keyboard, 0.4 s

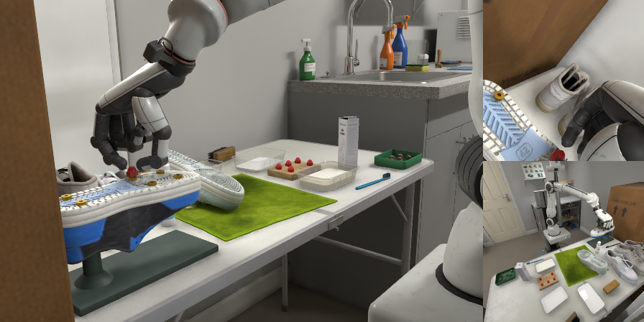R -190 209 778, -1 100 2, -91 -2 41, 9, tips 25 45 155, 25 88 156, 9 62 105, -14 58 93, -30 56 84. Base. Camera 1072, -1 24 97, 100 3 0

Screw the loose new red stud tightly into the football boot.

> a2 q18
